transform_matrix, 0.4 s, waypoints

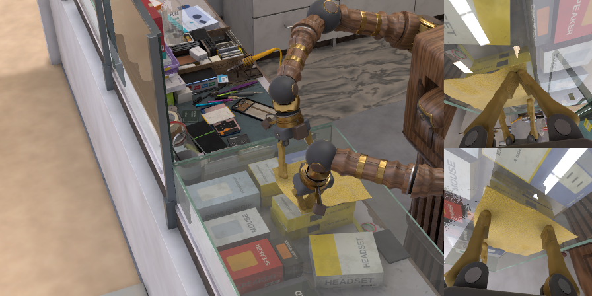R 532 -8 157, -8 33 -94, -97 -23 0, 93. L 578 128 156, 0 -35 -94, 100 0 0, 0. Camera 1174 1350 1365, -24 -76 -61, -94 34 -5
right matrix: 0.217 -0.973 -0.081 0.532 -0.914 -0.232 0.332 -0.008 -0.342 0.002 -0.940 0.157; gripper: 0.093
left matrix: -0.002 1.000 0.002 0.578 0.938 0.003 -0.346 0.128 -0.346 0.001 -0.938 0.156; gripper: 0.000

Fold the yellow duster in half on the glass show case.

right matrix: 0.272 -0.957 -0.103 0.538 -0.899 -0.291 0.327 -0.003 -0.343 0.003 -0.939 0.159; gripper: 0.094
left matrix: -0.004 1.000 0.000 0.585 0.939 0.004 -0.343 0.138 -0.343 -0.001 -0.939 0.156
